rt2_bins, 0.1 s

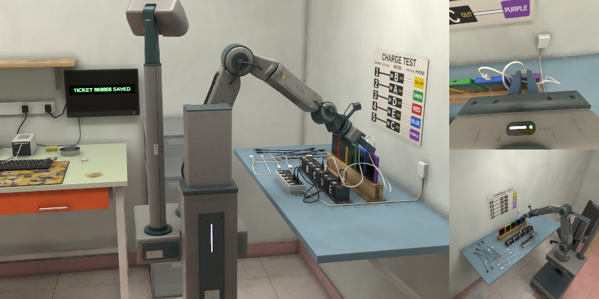R 39 -608 179, -1 -80 -60, -100 1 0, 11. Base. Camera -1716 241 670, 95 -18 -25, -18 -98 0

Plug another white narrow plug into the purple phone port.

0 128 128 128 128 128 128 255 128 128 128
